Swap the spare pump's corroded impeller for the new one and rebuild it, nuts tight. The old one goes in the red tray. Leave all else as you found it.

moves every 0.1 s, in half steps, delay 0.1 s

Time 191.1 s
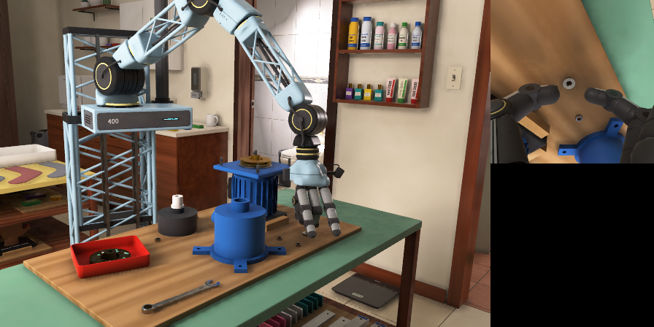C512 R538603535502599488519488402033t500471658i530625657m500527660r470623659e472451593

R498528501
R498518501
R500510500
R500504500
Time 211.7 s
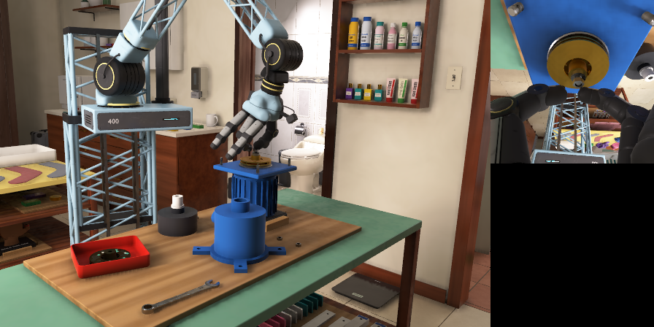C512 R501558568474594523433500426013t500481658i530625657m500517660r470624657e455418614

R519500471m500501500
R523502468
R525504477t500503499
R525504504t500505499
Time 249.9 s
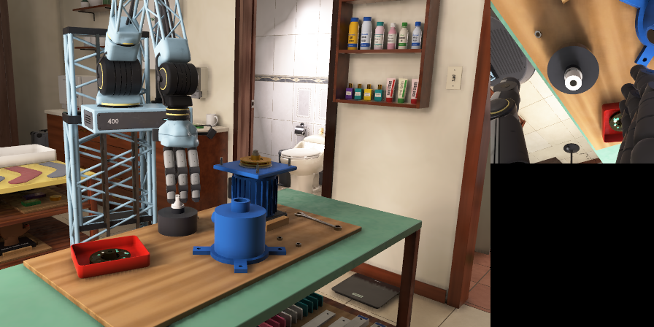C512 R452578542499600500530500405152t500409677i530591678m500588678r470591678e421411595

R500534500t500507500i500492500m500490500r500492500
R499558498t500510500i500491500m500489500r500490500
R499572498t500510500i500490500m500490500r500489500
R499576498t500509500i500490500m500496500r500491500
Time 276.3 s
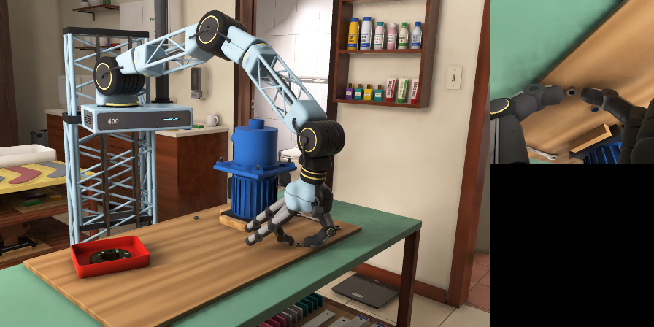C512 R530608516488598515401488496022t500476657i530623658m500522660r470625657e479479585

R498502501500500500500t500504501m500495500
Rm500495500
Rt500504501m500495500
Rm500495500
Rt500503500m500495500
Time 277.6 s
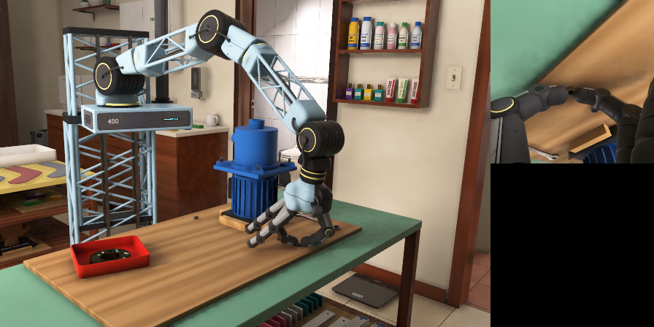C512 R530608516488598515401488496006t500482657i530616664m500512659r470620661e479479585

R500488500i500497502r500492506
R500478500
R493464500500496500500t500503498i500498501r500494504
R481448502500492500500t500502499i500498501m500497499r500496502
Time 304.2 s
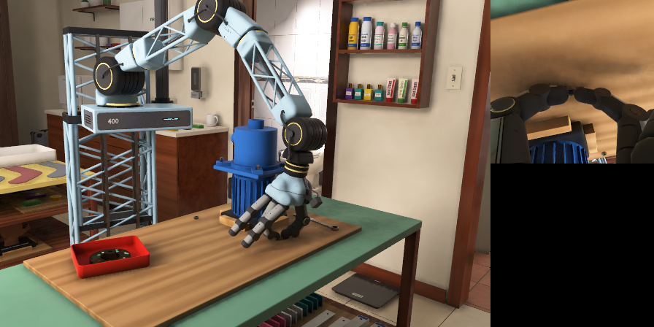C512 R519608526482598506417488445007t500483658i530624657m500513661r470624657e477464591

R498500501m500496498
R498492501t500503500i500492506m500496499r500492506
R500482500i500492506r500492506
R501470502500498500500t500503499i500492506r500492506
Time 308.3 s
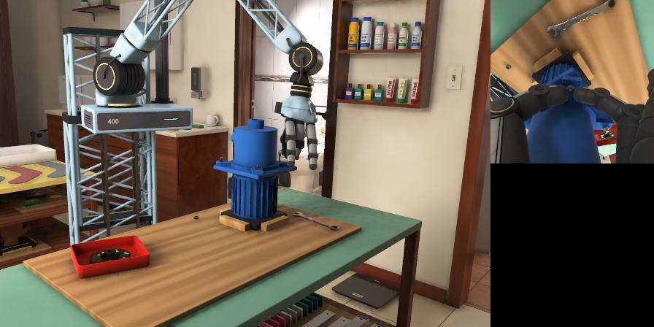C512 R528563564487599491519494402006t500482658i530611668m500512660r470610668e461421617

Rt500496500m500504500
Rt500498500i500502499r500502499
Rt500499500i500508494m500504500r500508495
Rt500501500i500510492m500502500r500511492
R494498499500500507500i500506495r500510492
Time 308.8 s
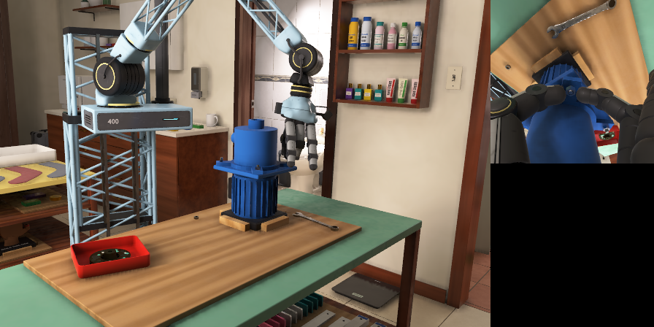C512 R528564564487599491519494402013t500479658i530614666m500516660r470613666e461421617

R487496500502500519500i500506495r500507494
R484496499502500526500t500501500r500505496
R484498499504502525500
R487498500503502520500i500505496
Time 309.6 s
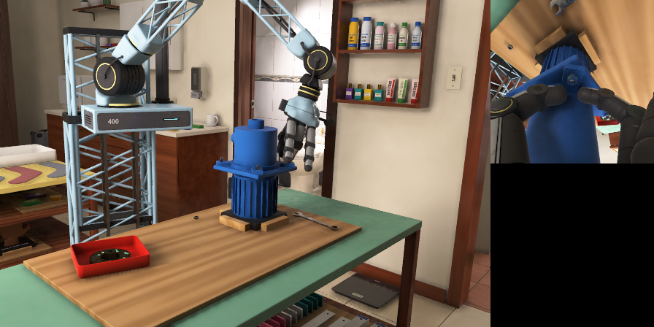C512 R524563563467594494519500402013t500480658i530622660m500517660r470625657e468428616

R520508493i500503497
R533502501i500503497
R540500500
R533502508t500503499
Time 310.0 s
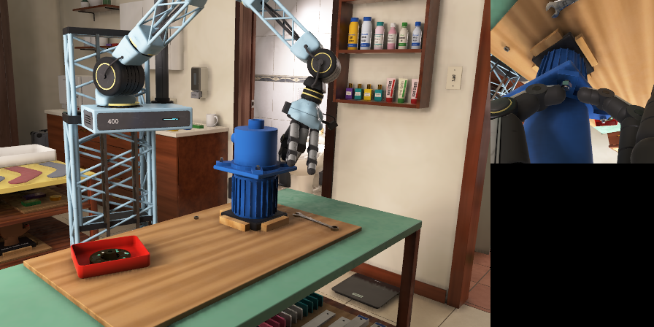C512 R527564562466594494519500402015t500478659i530621660m500517660r470625657e470431615

R513506525t500505498
R488500531t500506498i500503497
R473498520t500502499
R462500503
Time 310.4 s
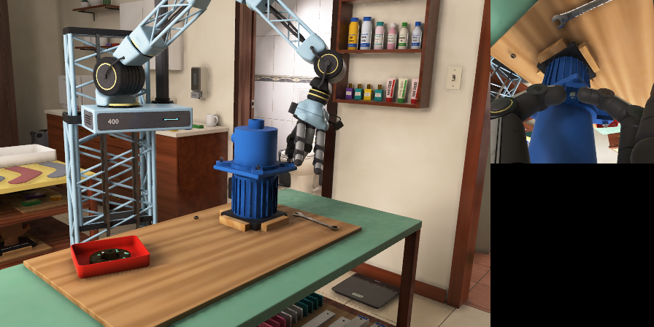C512 R530564566466594493519500402014t500481658i530620661m500519661r470625657e471431617

R458500501t500499500i500503497m500495498
R468500494m500493497
R490500473i500503497m500494497
R511500464i500503497m500497499
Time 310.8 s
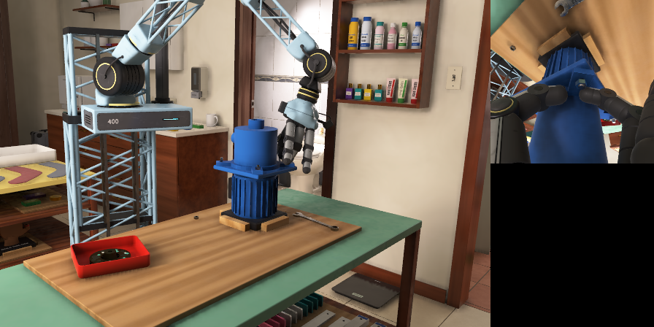C512 R523564566467594493519500402013t500481657i530618663m500518660r470625657e468428618

R526500481i500503497m500500501
R533500498m500501501
R540500500t500501500i500505496
R532504506m500501500
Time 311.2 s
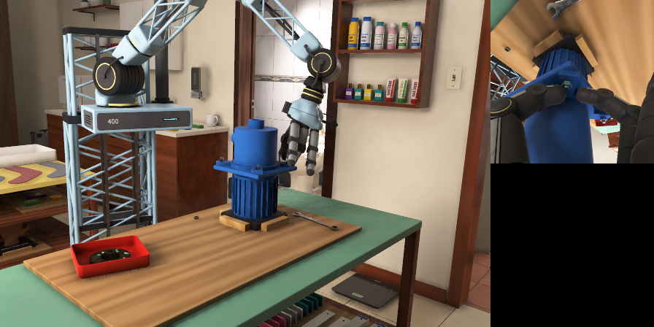C512 R527564562466594494519500402014t500478659i530616665m500516660r470625657e470431615

R511506524t500505499e505500506
R488500531t500506498i500505496
R473496520t500502499i500505496
R464500505
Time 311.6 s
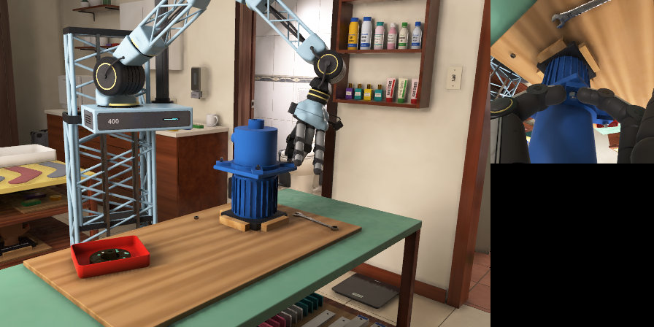C512 R530564566466594493519500402014t500481658i530621660m500518661r470625657e471431617

R460502503m500495498
R468502494t500499500i500502498m500494498
R490500473m500495498
R511500464m500498499
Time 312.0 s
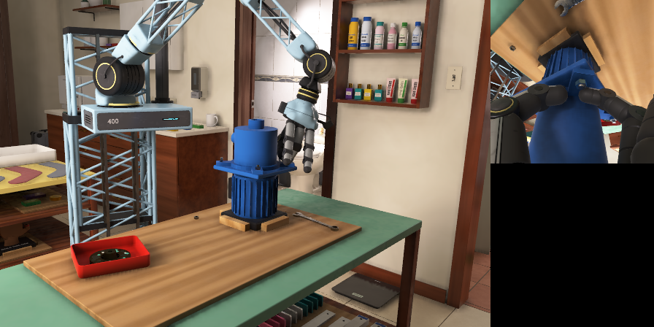C512 R523564566467594493519500402013t500481657i530623659m500518660r470624657e468428617

R524500479m500500501
R533500498m500501501
R540500500
R532504506t500503499
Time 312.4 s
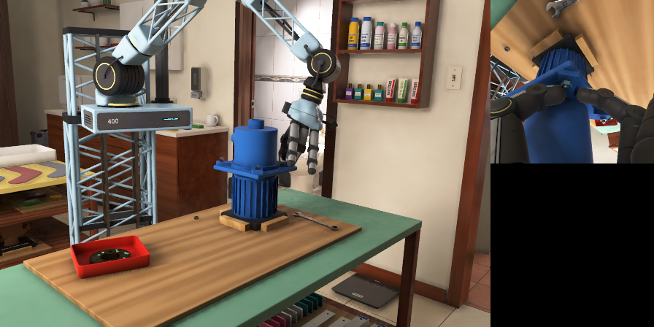C512 R527564562466594494519500402015t500478659i530623659m500516660r470624657e470431615

R511506524t500505499
R489500533t500506498
R474498522t500503499
R464500505t500501500
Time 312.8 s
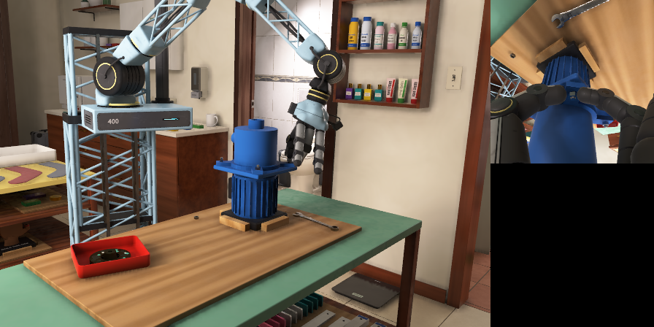C512 R530564566467594493519500402015t500481658i530623659m500519661r470624657e471431617

R458500501501502502500t500499500m500495498
R468500494m500493497
R490502473m500494497
R511502464m500498499
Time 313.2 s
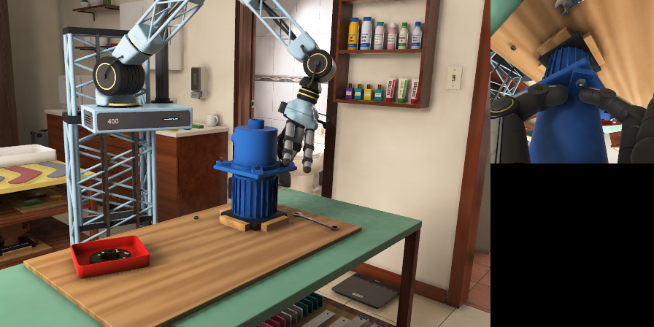C512 R523564566466594494519500402013t500481658i530623659m500518660r470624657e468428617

R524500479m500501500
R533498498m500501501
R540498500m500501501
R532504506t500503499
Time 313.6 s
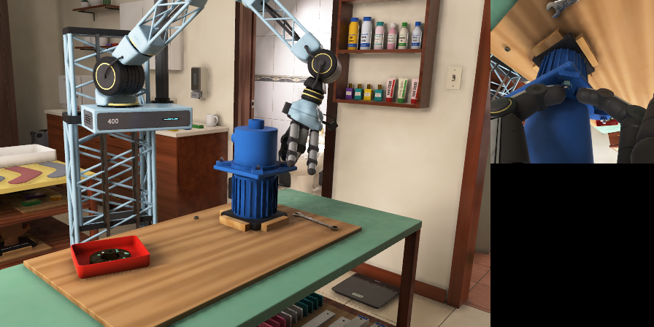C512 R527564562466594494519501402014t500478659i530623659m500516659r470624657e470431615

R511506524
R488500531t500506498
R473498520t500503499
R464500505t500501500
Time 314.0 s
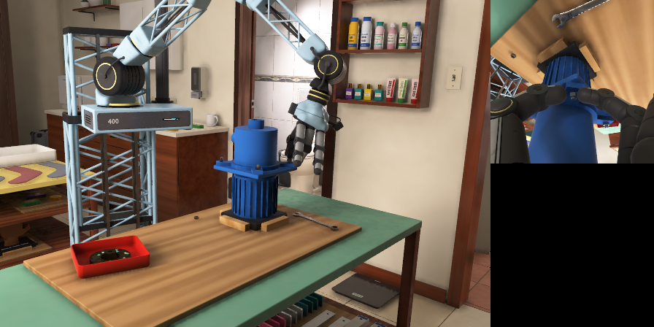C512 R530565566466594494519500402015t500481658i530623659m500519661r470624657e472432617

R458500501t500499500m500495498
R468500494m500494498
R488502471m500494498
R511502464m500498499
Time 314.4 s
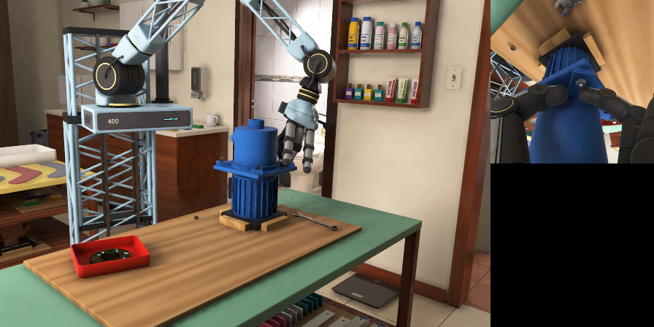C512 R523564566466594494519500402013t500481657i530623659m500518660r470624657e468428617

R526502481m500501500
R533498498
R540498500t500501500
R532504506
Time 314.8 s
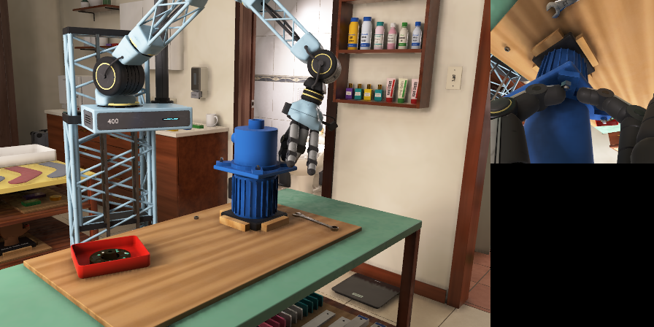C512 R527564562466594494519501402015t500478658i530623659m500517660r470624657e470431615

R511506524t500505499
R488502531t500505498
R473498520t500503499
R465500503t500501500
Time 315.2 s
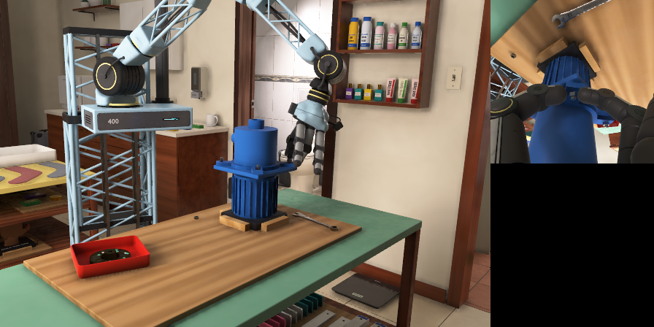C512 R530565566466594494519500402015t500481658i530623659m500519661r470624657e472432617

R458502501t500499500m500495499
R462496503m500494499
R476488498m500494499
R490486493m500498499
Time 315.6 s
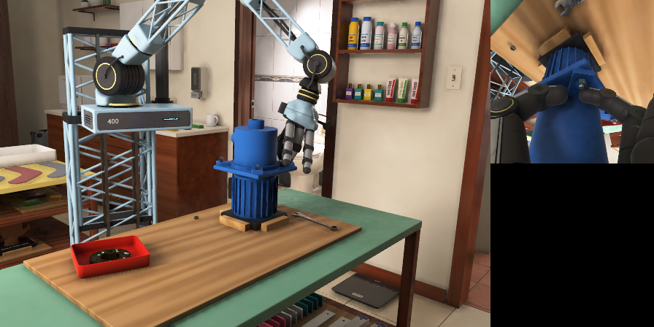C512 R523564567466594494519500402013t500481657i530623659m500518660r470624657e468428618

Rm500501500
hold
hold
hold
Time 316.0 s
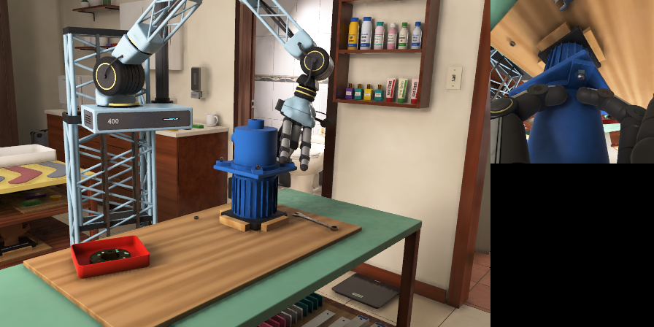C512 R522563566466594494519500402012t500481658i530623659m500517660r470624657e467426618

R508506484
R520510470499498498500
R529510476e513524480
R534504495
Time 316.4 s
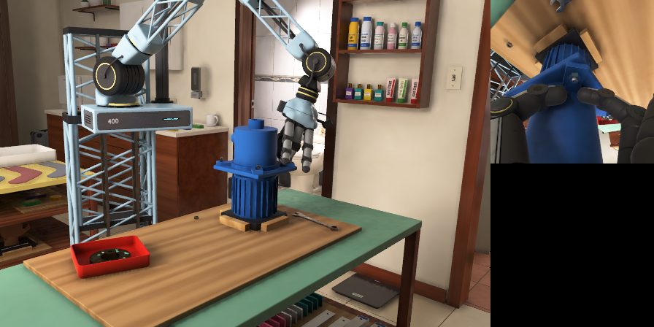C512 R523564563466594493519500402013t500481658i530623659m500517660r470624657e468429616

R536500501
R538500501
R522504516500500500500t500504499
R499502533t500505498
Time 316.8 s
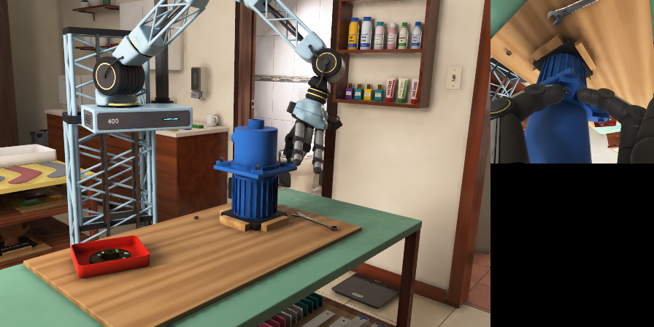C512 R530564563466594493520500402017t500477659i530623659m500517660r470624657e471433615

R479498528
R470498510t500501500
R457502499m500495498
R460500500m500494498
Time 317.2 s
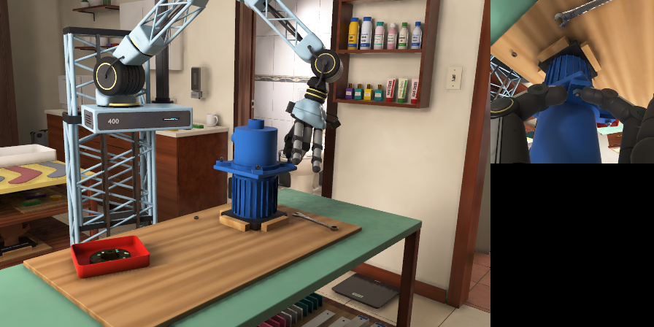C512 R528564567467594493520499402017t500481657i530623659m500522661r470624657e470430617

R478500484m500493498
R501502464m500495499
R519502468m500499500
R528500491m500501501
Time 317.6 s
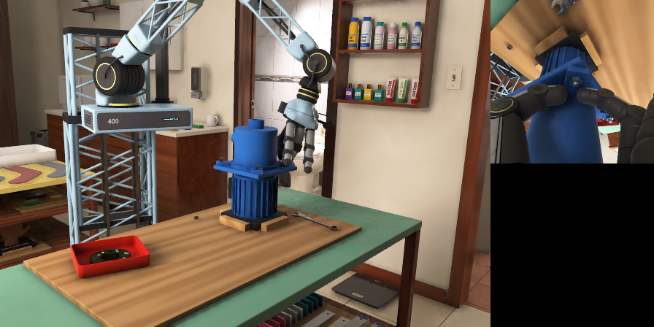C512 R524564563467594493520500402011t500481658i530623659m500516659r470624657e468429616

R537498503
R538502501
R521504514m500501500
R498502531t500505498
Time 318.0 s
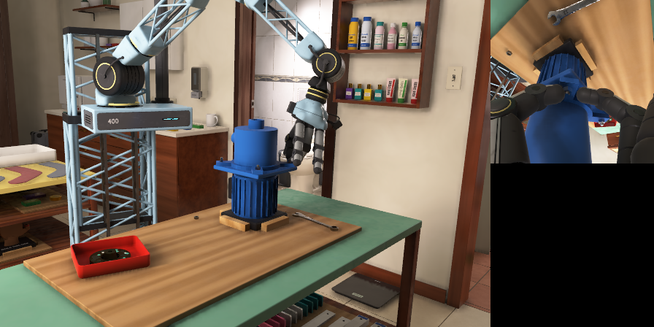C512 R530564563466594493520500402015t500477660i530623659m500516660r470624657e471433615

R480498530
R470498510t500501499
R458502501m500495498
R460500500t500499500m500494498
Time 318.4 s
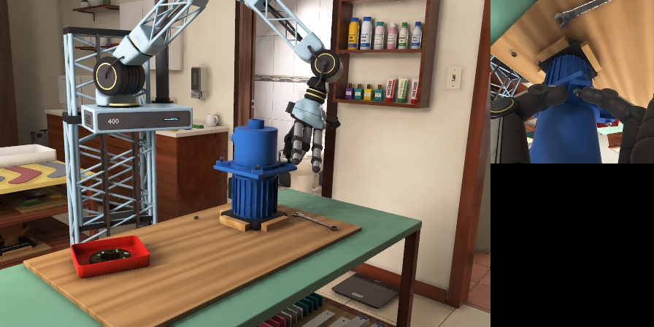C512 R528564567467594493520500402017t500481658i530623659m500522661r470624657e470430618

R479502486m500493498
R501502464
R519502468m500499500
R529500489m500501500
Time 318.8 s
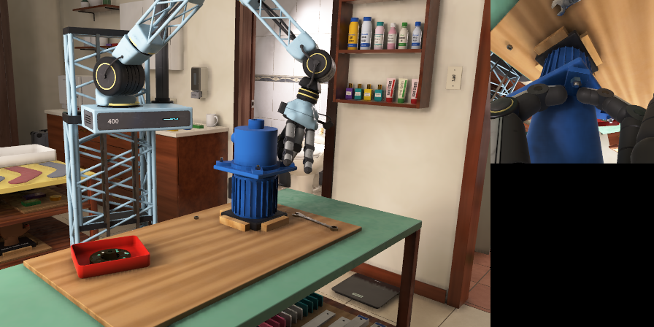C512 R524564563467594493520500402011t500481658i530623659m500516659r470624657e468429616

R537498503m500502501
R538502501
R522504516t500504499
R499502533t500505498
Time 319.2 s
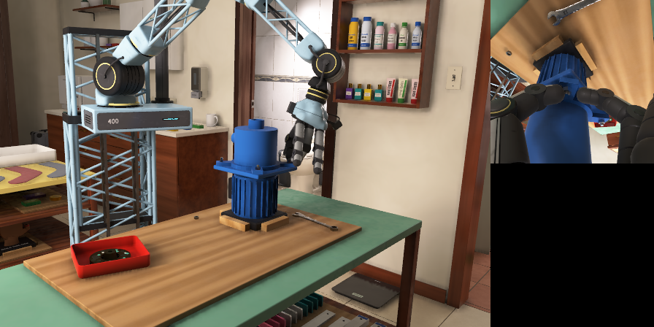C512 R530564563466594493520500402016t500477659i530623659m500517660r470624657e472433615

R479498528
R469498508t500501500
R457502499m500495498
R460500500m500494498
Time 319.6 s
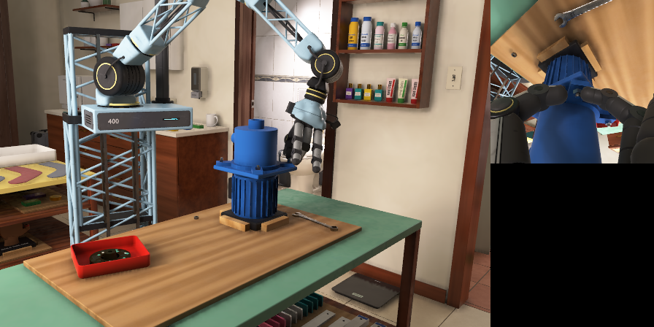C512 R528564567467594493520499402017t500481658i530623659m500522662r470624657e470430618

R479500486m500493498
R499502466m500495498
R519502468m500499500
R530500490m500501501
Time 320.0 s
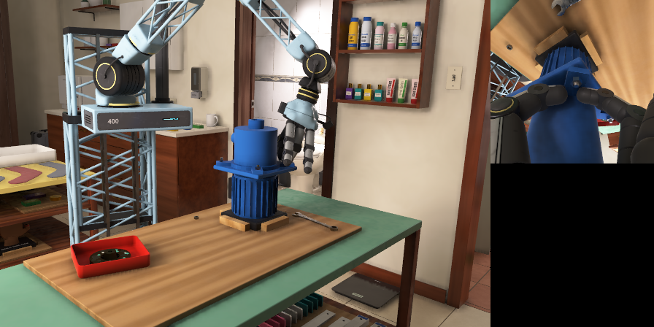C512 R524565563467594493520500402011t500481658i530623659m500516660r470624657e468429616

R537498503m500502501
R538502501
R524504515t500503498m500501500
R501502532t500504497
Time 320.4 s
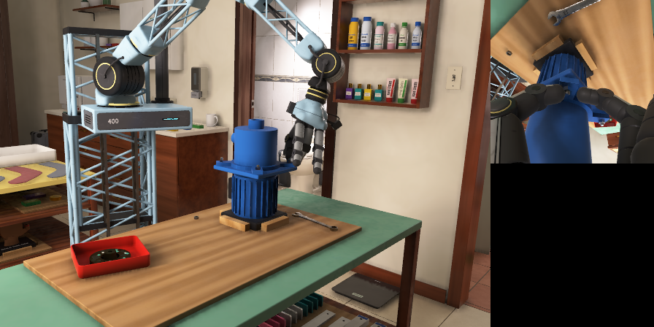C512 R530564563466594493520500402016t500478660i530623659m500517660r470624657e472433616

R479500528t500503498
R467498509t500501500
R457502499
R460502500m500494498
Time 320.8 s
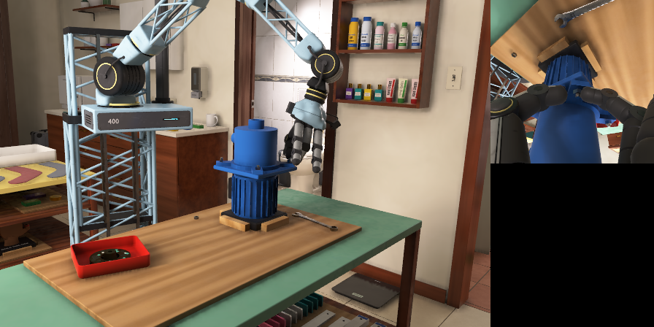C512 R528564567467594493520499402017t500481657i530623659m500522661r470624657e470430618

R478502484m500493498
R499500466m500495498
R517500470m500499500
R530500490m500501501
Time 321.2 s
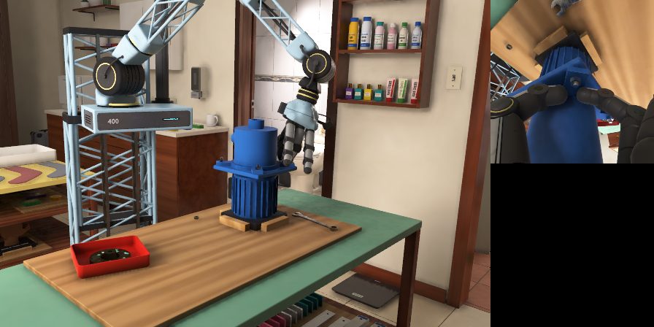C512 R524565563467594493520500402011t500481658i530623659m500516659r470624657e468429616

R538500501m500502501
R540502503t500501499
R522504516t500503498
R501502532t500504498
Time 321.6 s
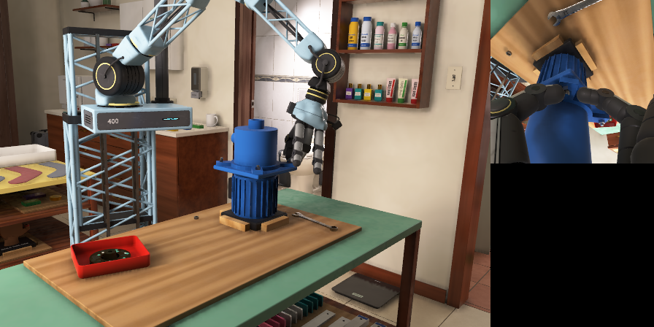C512 R530564563466594494520500402016t500477659i530623659m500517660r470624657e472433616

R480500527e486480508
R469498508
R457502499m500496498
R458500504m500494498
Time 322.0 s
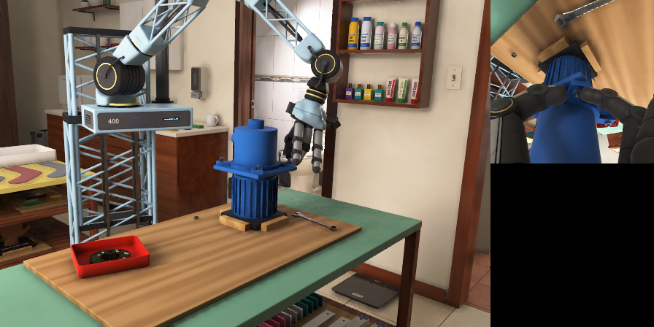C512 R528565566467594493520499402017t500481658i530623659m500521661r470624657e470430617

R470494503
R484488495m500496499
R492488493m500499500
Rt500500501m500501501
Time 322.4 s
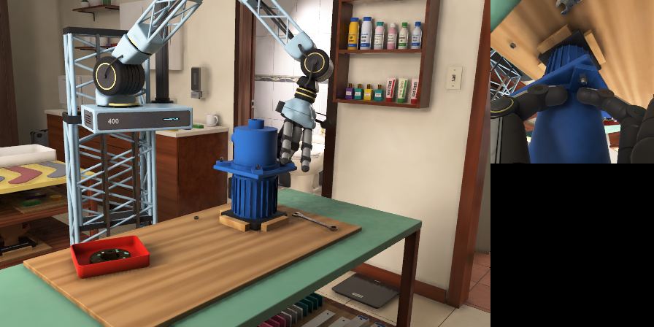C512 R522563566467594493520500402011t500481657i530623659m500516659r470624657e467426617

hold
hold
R508508481
R519514466
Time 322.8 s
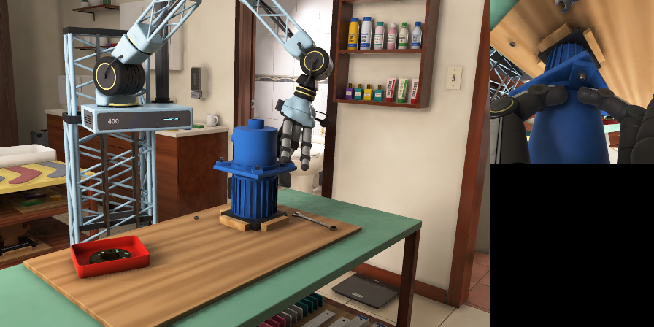C512 R522563566467594493520500402012t500481658i530623659m500517660r470624657e466426617

R528514474
R532504493
R537500503t500499500
R541504502
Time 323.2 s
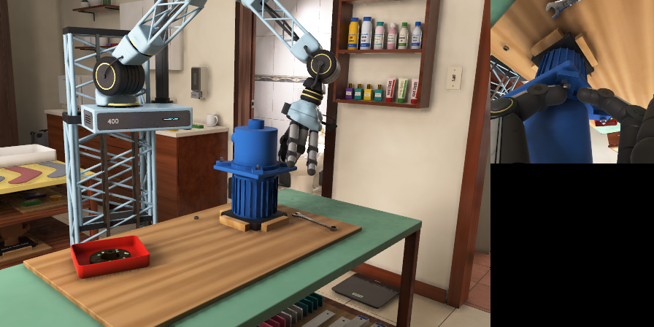C512 R526564562466594494520500402014t500480659i530623658m500517660r470624657e470431615

R529504516t500504498
R501504532500502500500t500506498
R480500530
R470498513
